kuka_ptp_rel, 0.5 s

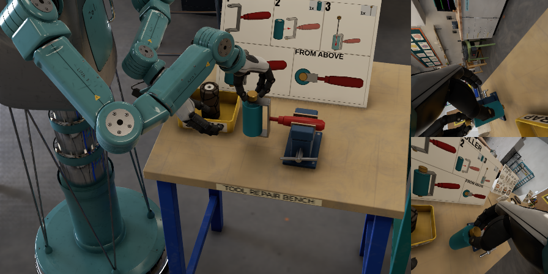R joints 50 39 -49 106 47 -72 21, 509 -158 171, 0 0 -100, 87 50 0, 27, tips 15 26 124, 24 68 125, 7 67 125. L joints 50 -13 -91 84 -10 -75 13, 406 -192 120, 72 24 -65, -31 95 0, 66, tips 15 -6 124, 21 -87 126, 4 -88 126. Torso joints 398. Base. Camera 494 -1429 1245, -6 72 -69, 100 4 -5

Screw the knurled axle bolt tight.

R: PTP_REL {A1 11.11, A2 -7.89, A3 -2.52, A4 -29.81, A5 38.94, A6 -12.25, A7 -75.45}
R: GRIP(33.5)
R: SET_thumb({thumb_x 0.0, thumb_y -1.1, thumb_z 1.0})
R: SET_index({index_x 0.0, index_y 0.2, index_z 1.0})
R: SET_middle({middle_x 0.0, middle_y 0.9, middle_z 1.0})
L: GRIP(66.4)
